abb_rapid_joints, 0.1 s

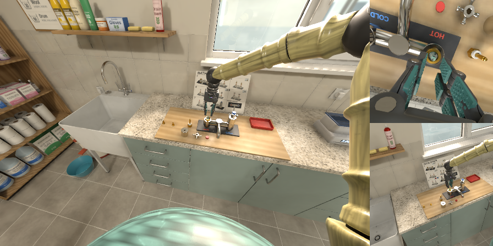R joints 128 14 39 91 -45 -59 49, 798 -38 137, -1 0 -100, 6 100 0, 26. Torso joints 657. Base. Camera 133 13 612, 74 12 -66, 16 -99 0
MoveAbsJ [128.3,13.9,39.0,90.8,-45.5,-58.7,49.3], vmax, fine, tool0;
g_MoveTo 26.1;
Set_torso [656.6];
Set_base [0.0,0.0,0.0];

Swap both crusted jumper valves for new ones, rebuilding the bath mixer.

MoveAbsJ [128.0,13.7,38.8,90.7,-45.6,-58.3,49.2], vmax, fine, tool0;
